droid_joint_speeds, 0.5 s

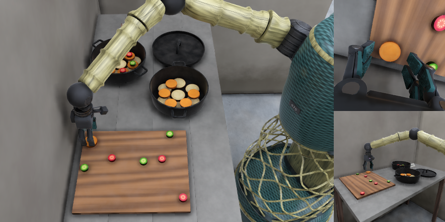R joints 114 29 46 70 -60 -68 51, 937 -277 870, 4 -2 -100, 39 92 -1, 69. Torso joints 539. Base. Camera 993 575 1993, -26 -57 -78, -91 42 0

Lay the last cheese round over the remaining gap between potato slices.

[-0.05, -0.01, -0.03, 0.00, 0.00, 0.07, 0.01, 0.38, 0.000, 0.000, 0.000, 0.000]
